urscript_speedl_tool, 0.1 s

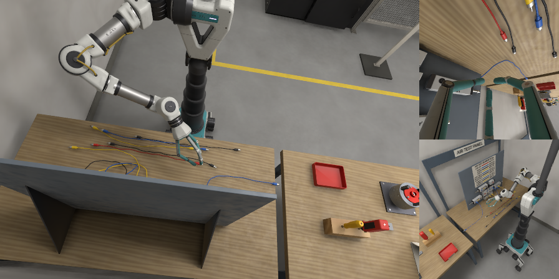R 84 1012 383, 52 63 -58, 86 -36 37, 25, tips 0 -19 199, 17 10 199, -16 10 199. Base. Camera 1964, 12 89 44, 99 -13 0

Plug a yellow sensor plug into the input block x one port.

speedl(in_tool([0.089, 0.014, -0.053, -0.45, 0.30, -0.46]), a=5)
rq_move(218)
set_thumb([0.000, 0.000, 0.000])
set_index([0.000, 0.000, 0.000])
set_middle([0.000, 0.000, 0.000])
set_base([0.000, 0.000, 0.00])
